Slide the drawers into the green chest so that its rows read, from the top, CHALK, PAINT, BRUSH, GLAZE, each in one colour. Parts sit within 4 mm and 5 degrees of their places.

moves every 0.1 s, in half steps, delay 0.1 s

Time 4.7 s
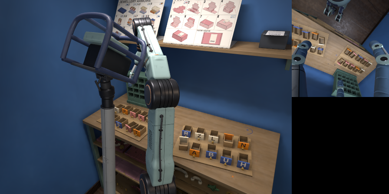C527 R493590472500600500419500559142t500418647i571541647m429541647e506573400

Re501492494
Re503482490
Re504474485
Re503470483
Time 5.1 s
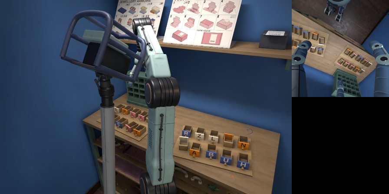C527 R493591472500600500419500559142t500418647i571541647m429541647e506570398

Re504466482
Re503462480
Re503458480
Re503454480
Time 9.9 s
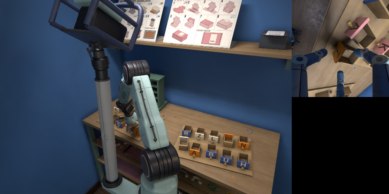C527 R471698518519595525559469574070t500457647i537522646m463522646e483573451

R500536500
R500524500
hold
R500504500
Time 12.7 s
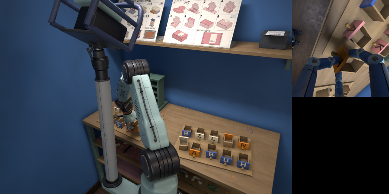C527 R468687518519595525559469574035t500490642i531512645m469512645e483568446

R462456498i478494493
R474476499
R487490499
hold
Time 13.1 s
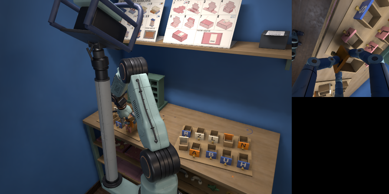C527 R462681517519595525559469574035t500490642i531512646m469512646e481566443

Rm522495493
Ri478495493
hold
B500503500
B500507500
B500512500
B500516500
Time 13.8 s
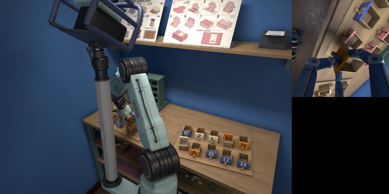C527 R460681518519595525559469574035t500490642i531513646m469513646e479566445

B500521500
B500525500
B500528500
B500531500
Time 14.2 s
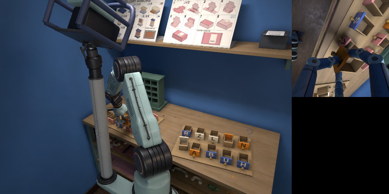C527 R453681524519595525559469574035t500490642i531513646m469513646e471566451

B500533500
B500535501
B500537501
B500537500
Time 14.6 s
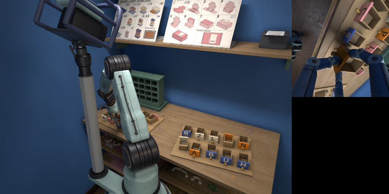C527 R441681533519595525559469574035t500490642i531513646m469513646e458566460

B500537500
B500536500
B500535500
B500533500
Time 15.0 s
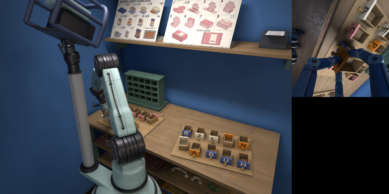C527 R427681542519595525559469574035t500490642i531513646m469513646e445566469

B500532500
Rm523496493 B500528500
B500525500
Ri477496493 B500521500
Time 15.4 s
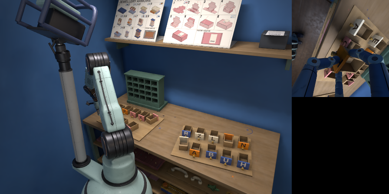C527 R417681550519595525559469574035t500490642i531513646m469513646e435566477

Rm522495492 B500516500
Rt500503498 B500512500
B500507500
Ri477495492
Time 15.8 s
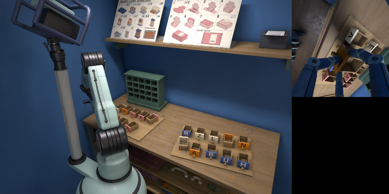C527 R411681554519595525559469574035t500491642i531513646m469513646e431566480

hold
hold
Rm523495492
hold
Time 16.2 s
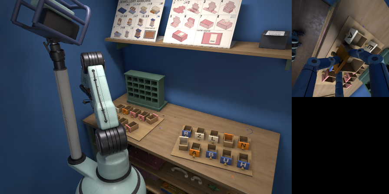C527 R412681554519595525559469574035t500491641i531513646m469513646e431566480

hold
hold
R518496504
R543490511
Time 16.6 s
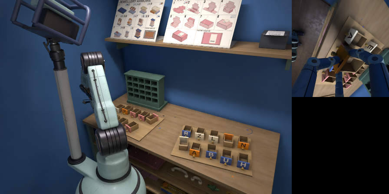C527 R412681554519595525559469574035t500491641i531513646m469513646e432566480

R576482519500498500500
R603474526
R617470531500498500500t500502499
R622470532500496500500
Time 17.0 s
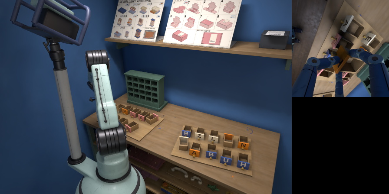C527 R430676558518595525558469575035t500491641i531513646m469513646e442563479

R622470532i477496492
R622470532502498499500
R620472532500496497500
R621470533
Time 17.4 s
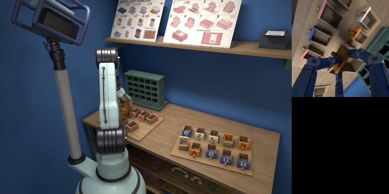C527 R456670565517595525556469577035t500490641i531513646m469513646e453562478

R621472538502498499500
R619474542502498499500
R608480547
R591484550499498498500
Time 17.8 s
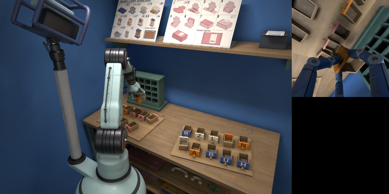C527 R482664573517595526555469578035t500490641i531513646m469513646e463566482

R562492544
R532496534i476496492
R510498517
R504500505
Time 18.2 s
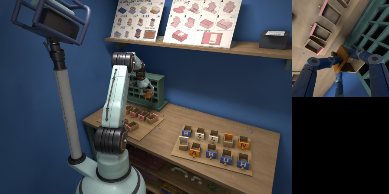C527 R493662582517595525554470578035t500490641i531513646m469513646e467572487

R500500500502500499500
R500500500
R500500500502500499500
R507500500505500496500
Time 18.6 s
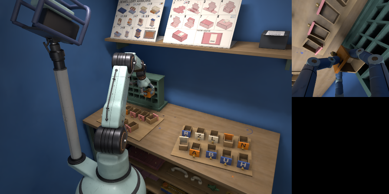C527 R494663582517595526554469578035t500490641i531513646m469513646e467571487

R511500502508500497500
R514500509506500498500
R516500518
R518500529
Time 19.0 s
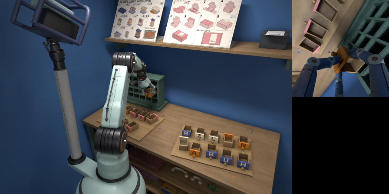C527 R496663584519594529553465577035t500490641i531513646m469513646e468572487

R521500532
R524502537
R524500537
R522500531
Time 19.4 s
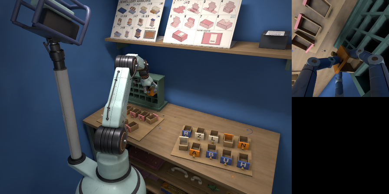C527 R501663591519594529553465577035t500490641i531514646m469513646e471579493

R516500523m524496492
R508500511
hold
Rt500502500
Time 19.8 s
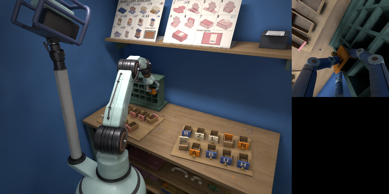C527 R504663595519594529553465577035t500490641i531513646m469513646e472582495

hold
Rt500501499i482496494m518496494
Rt500500499i494499499m506499499
Rt500499499i501501500m499501500
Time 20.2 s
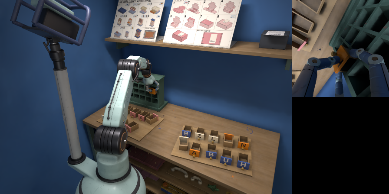C527 R504663595519594529553465577036t500490642i531513646m469513646e472582495

Rt500497500i503502500m497502500
Rt500495501i504503500m496503500
Rt500473504i513510500m487510500
Rt500472504i510510500m490510500
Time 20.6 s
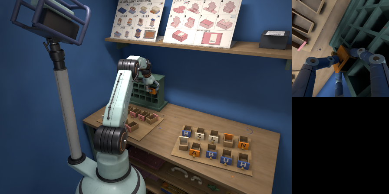C527 R504663595519594530553465577044t500486642i535516646m465515646e472582495

Rt500476503i505506500m495506500
Ri497500500m503501500
Rt500495501i495498501m505499501
R499500498
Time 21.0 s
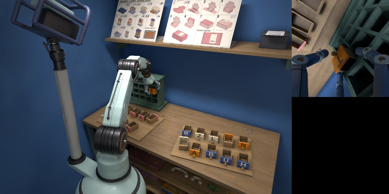C527 R504663595519594530553465577074t500458646i541523646m459523646e472582495

R493500490m502499500
R486500481i499500500
R479500471
R480500465
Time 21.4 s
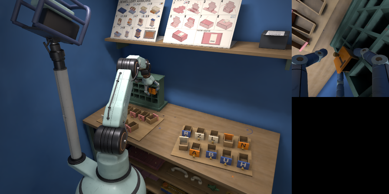C527 R502663592519594530553465577071t500457647i538522647m462522647e470578492

R493504463500502500500
R507510463502504499500
R525514467500506497500
R536512479500506497500
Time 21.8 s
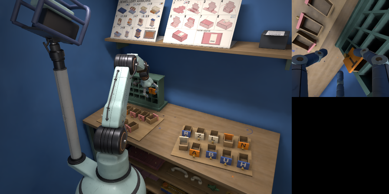C527 R501664584521593530554463576071t500457647i538522647m462522646e470573487

R534506503
R525498524
R518500531
R514502529
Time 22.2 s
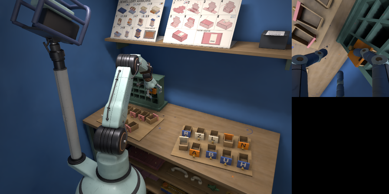C527 R508665586522593530556463574071t500457647i538522647m462521646e473576490

R511502522
R508500514
hold
R502500503
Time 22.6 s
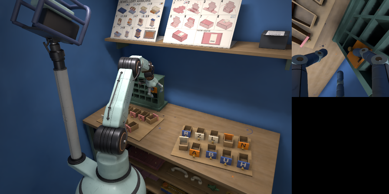C527 R510665589522593530556463574070t500457647i537519647m462521646e474579492

Ri500504500
R501500502500502500500
Ri501506500
hold
R500502500i501507500
R491500487i501508500
R485500469
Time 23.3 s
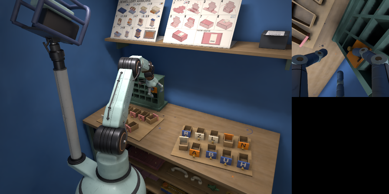C527 R510665589522593530556463574070t500457647i538521647m462521646e473578491

R490504443500500500500i500501500
R507510421500498500500i500497500
R533514406498496501500
R557518402497494502500
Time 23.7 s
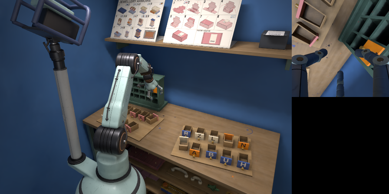C527 R509667576522593531555462575072t500457647i538524647m462521646e474568481

R571520404497494502500
R576522408496494501500
R579524408497494500500
R580522410498494501500
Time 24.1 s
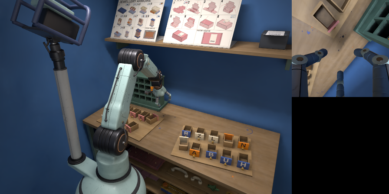C527 R525671555519593530551464578071t500457647i538523647m462521646e481563472

R580522410496494501500
R582522408496494501500
R580522410497494500500
R579522411497492500500
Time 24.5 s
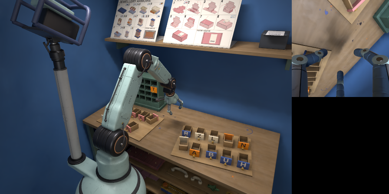C527 R542676535517594529548466581071t500457647i538523647m462522646e489562465

R580522410497492500500
R580524410496494501500
R579526408496494501500
R577528412497494500500
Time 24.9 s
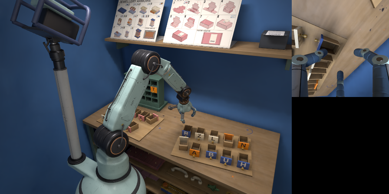C527 R559681515515595529544468584071t500457647i538523647m462522646e499565459

R570530419497494500500
R560534429497494500500
R537534456
R518528480
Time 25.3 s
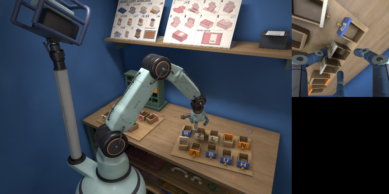C527 R573688499513595528540469586071t500457647i538522647m462521646e508570454

R505516494
R500506500
hold
hold
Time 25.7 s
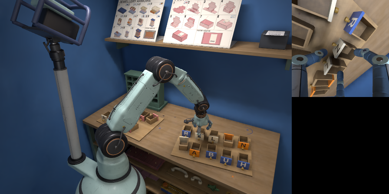C527 R574691498513595528540469586071t500457647i538522647m462521646e510571454

R494518502
R491536504498498501500
R492548503
R498546501
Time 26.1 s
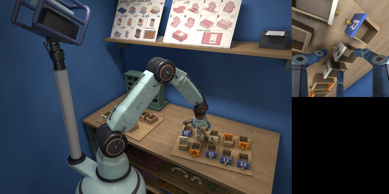C527 R573696498513595528540470587071t500457647i538522647m462522646e512574456

R499538498
R500524500
R500512500
hold
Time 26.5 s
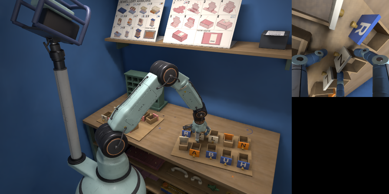C527 R573703498513595528540470587071t500457647i538522647m462522646e514577457

hold
Rt500506500i495497500m505497500
Rt500512500i490494500m510494500
Rt500512500i490494500m510494500
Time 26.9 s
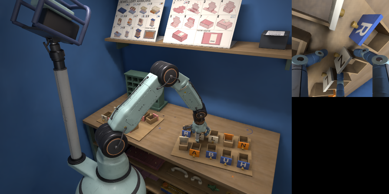C527 R573703498513595528540470587062t500462647i534520647m466519647e514578457

Rt500512500i490494500m510494500
Rt500512500i501501500m499501500
Rt500512500
Rt500513500
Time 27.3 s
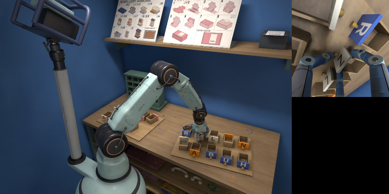C527 R573703498513595528540469587050t500477647i533519647m467518647e514577457

Rt500512500
Rt500501498i493496498m507497498
Rt500503496i485492496m515493496
Rt500507493i478488492m522489492
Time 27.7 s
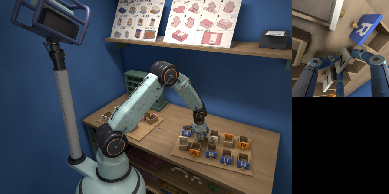C527 R573703498513595528540470587042t500485645i532517646m468516646e514578457

Rt500510494i478489492m522489492
Rt500507496
Rt500503499
Rm522494493
hold
Rt500503498m522495493
Ri478494493
hold
